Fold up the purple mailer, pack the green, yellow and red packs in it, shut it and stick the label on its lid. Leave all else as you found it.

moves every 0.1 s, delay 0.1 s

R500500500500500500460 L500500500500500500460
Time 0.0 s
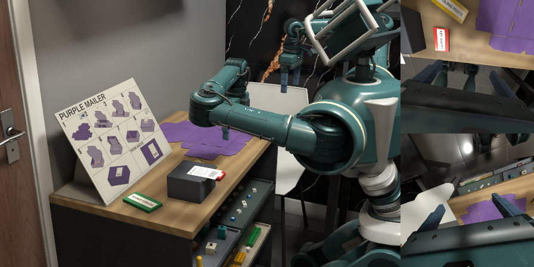C522 R582625672500600499449499414110e657571675 L529645615500600501551499586110e504600544

R500500500500500500460 L497500500501495500460
R500500500500500500460 L493500499503488499460
R500500500500500500460 L490501499504483498460
R500500500500500500460 L488501499504481498460
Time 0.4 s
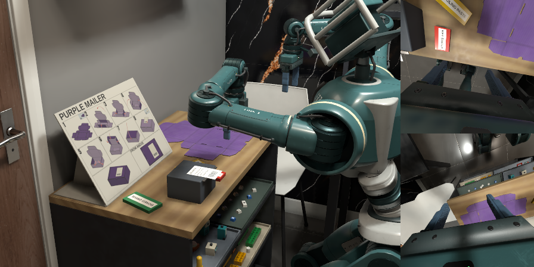C522 R582625672500600499449499414083e657571675 L526645615501600504541496591085e503600542

R500500500500500500460 L489500499504482498460
R500500500500500500460 L489500499504482497460
R500500500500500500460 L489500499504482497467
R500500500500500500460 L489500499504482497500
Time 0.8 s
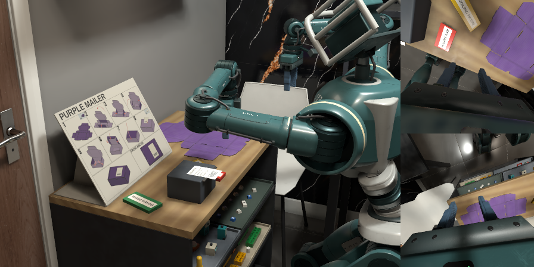C522 R582625672500600499449499414051e657571675 L522645615503600509517490598054e501601537

R500500500500500500460 L489500499504482497500
R500500500500500500467 L489501499504482496500
L489501499504482496500
L489500500503482496500
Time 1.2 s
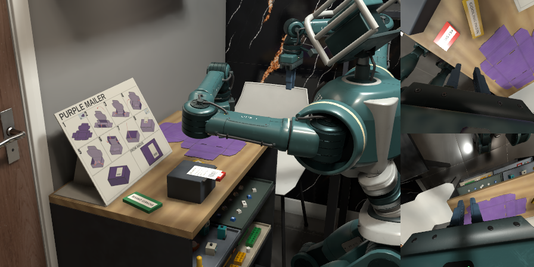C522 R582625672500600499449499414011e657571675 L517645614505598517486484598030e500603532

L489500499503483495500
L489500499503483495500
L489500499503482495500
L489500499503482494500
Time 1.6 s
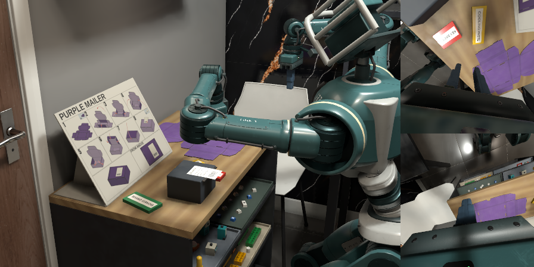C522 R582625672500600499449499414000e657571675 L512645614506597522463482591030e498604528

L489501499503482494500
L489500499503482494500
L489500499503483494500
L489500499503483493500
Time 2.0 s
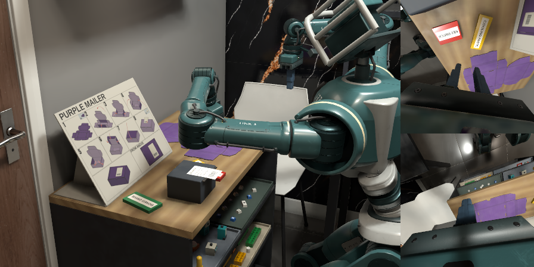C522 R582625672500600499449499414000e657571675 L507645613508595530435483574030e498606523

L489500499503483493500
L489500499503483493500
L489500499503483493500
L488500499502483492500
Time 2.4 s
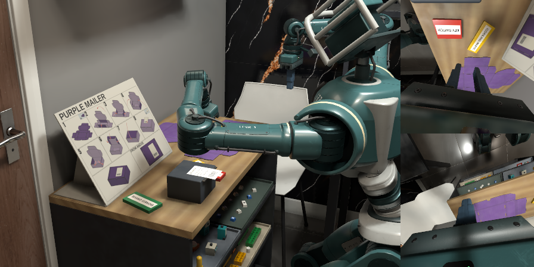C522 R582625672500600499449499414000e657571675 L503645613510593535419487557030e497608519

L492500500502488494500
L497500500501495497500
hold
hold
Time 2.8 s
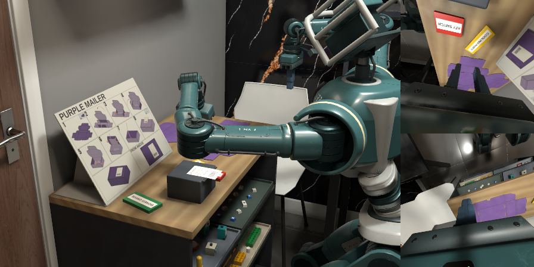C522 R582625672500600499449499414000e657571675 L499645613512591540409494542030e497610517

L500500500500500501500
hold
R501500501500502500500
R503501503499505501500
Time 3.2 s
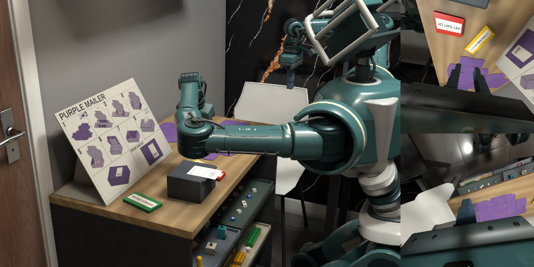C522 R582625672500600499449499414000e657571675 L499645613511591540409493542030e497609517

R505502505498508502500
R507503507498511503500
R508504508497514503500e514512501
R509506508496516503500e515514500
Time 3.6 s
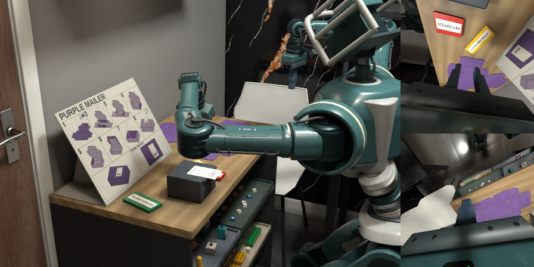C522 R584626674497600497439496421000e661575676 L499645613511591540409493542030e497609517

R508508508494518504500e516520502
R507510507493520504500e516525503
R506513505492521504500e514528504
R504515502491521503500e512532505
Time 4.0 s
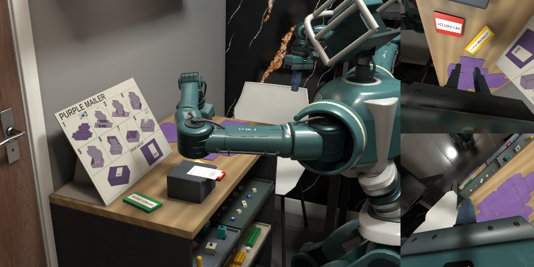C522 R588630678488599489418484444000e668583676 L499645613511591540409493542030e497609517

R500517499489521503500e507536506
R495519496488520502500e502538507
R489520491487520501500e497537508
R484519486487518500500e491538509
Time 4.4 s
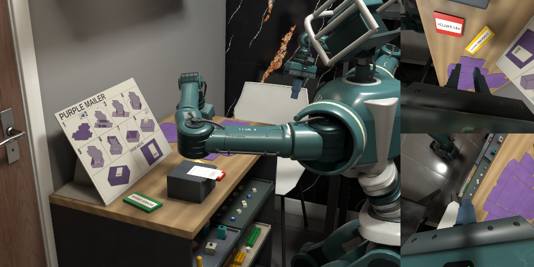C522 R587637677480595478406474476000e671599679 L499645613511591540409493542030e497610517

R479517482487516499500
R475515478487514498500e476536511
R471513474488512497500e475515509 Le499497500
R468509468489511495500e468514510
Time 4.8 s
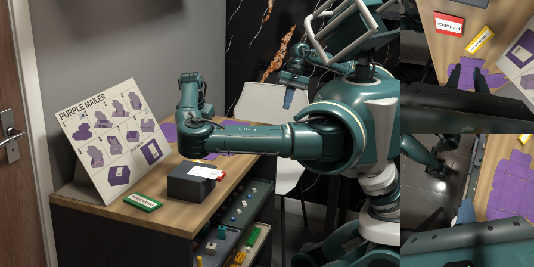C522 R578645669475591465403474502000e663618683 L499646613511591540409493542030e497610517

R467506465491509494500e460518510
R469503465494507493500e458514508
R471501463497506493500e455508506 L500500500
R473499463499505493500e456500505
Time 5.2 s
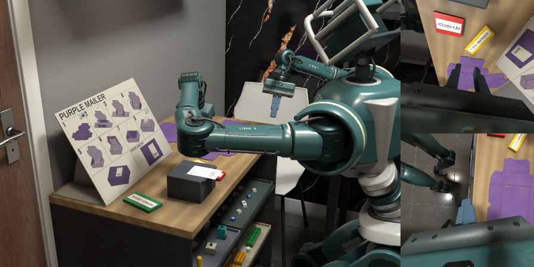C522 R564647653479588457403485517000e647624687 L499645613511591540409493542030e497608517

R476498465502504493500e455494503
R479497467504504493500e456490501
R482497469506504493500e458486499
R486498473507504494500e463483497
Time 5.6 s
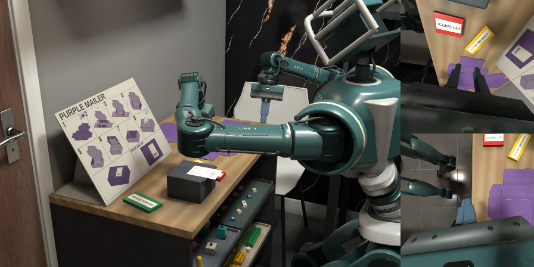C522 R554646638487591462403496523000e627623689 L499645613511591540409493542030e497609517

R489498477508504495500e466480495
R491499480509504496500e471480495
R493499484509504497500e475480494
R495499487509504498500e478482494
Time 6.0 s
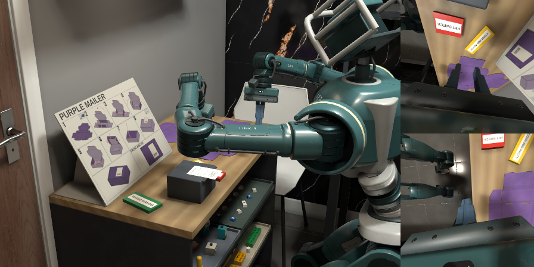C522 R549646629492596473404500527000e612614687 L499645613511591540409493542030e497608517

R496499491508504498500e483483494
R497500493506503499500e486487494
R497500495504502499500e492490497
R499500497503501500500
